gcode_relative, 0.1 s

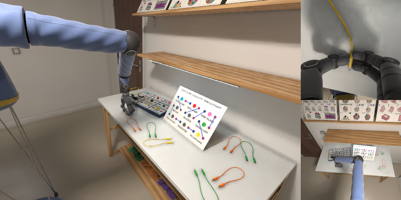R 835 -177 3, 5 0 -100, -14 -99 0, 4, tips 0 -14 158, 15 11 160, -15 13 160. Base. Camera -34 -1015 691, 74 52 -42, 58 -82 1

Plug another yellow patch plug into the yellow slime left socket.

G91 G1 X0.3 Y0.0 Z1.5 A0.0 B0.0 C0.0 S0.0
